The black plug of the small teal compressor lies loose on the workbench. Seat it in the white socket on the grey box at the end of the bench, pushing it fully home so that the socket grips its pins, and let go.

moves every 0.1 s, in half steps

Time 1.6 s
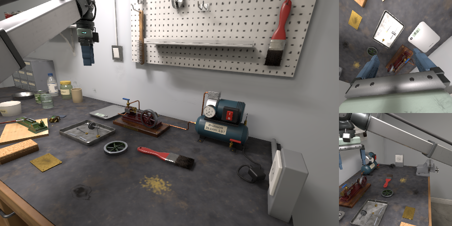C520 R416520438500600500471500596094e415473415

hold
R515502495504500500500
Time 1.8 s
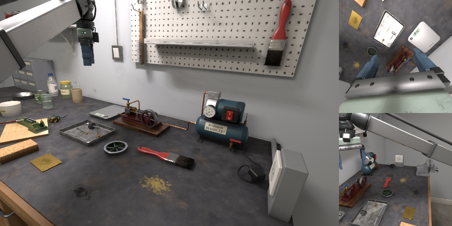C520 R416520438500600500471500596094e415473415

R537504484512500500500
R560508472514496499500
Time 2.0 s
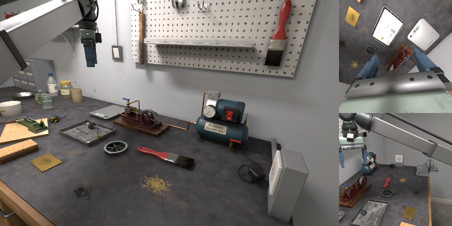C520 R421521436500600505471495596094e419473411

R576510463511492497500
R597514452506486497500
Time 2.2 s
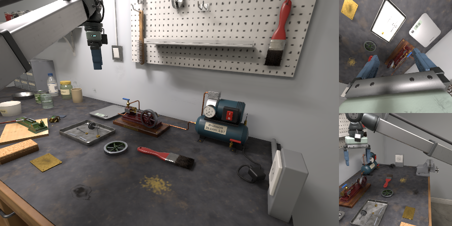C520 R428522433501600508469493595094e425475405

R610516445504484498500
R620518439502480497500
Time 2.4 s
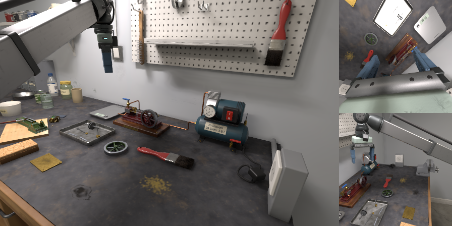C520 R442524425501599510461491592094e435476399

R617518440500478496500
R616520442498478496500
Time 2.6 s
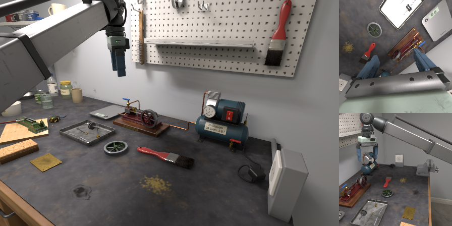C520 R455526419502599510453492588094e446478392

R617522440498476496460
R617522440498474496460
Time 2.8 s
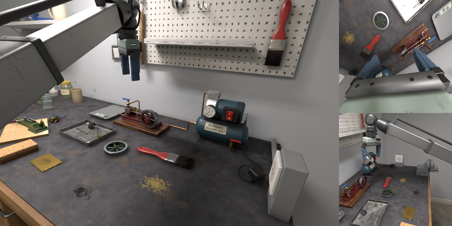C520 R467528413502600510445493584094e458481387

R615522439497474494460
R617524440497472494500
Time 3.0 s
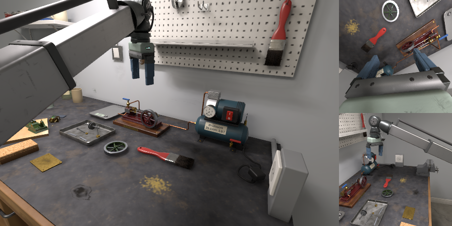C520 R480531406503600509437495578091e468483381

R618526438494468494500
R617528440494466494461
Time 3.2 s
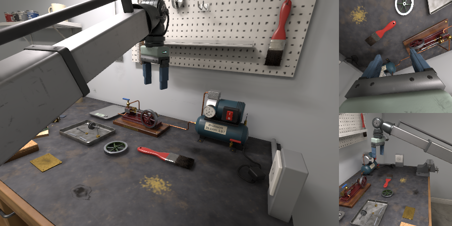C520 R492533400504600507428498570073e479485376

R617530440494466494500
R615532439493464496500
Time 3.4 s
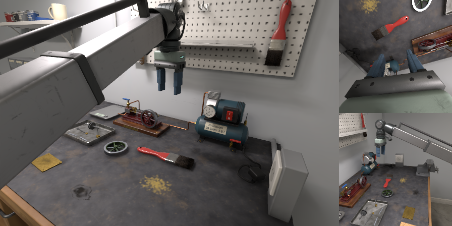C520 R505537394504600506420500560055e490488371

R614532441491462495500
R617534440490460497500
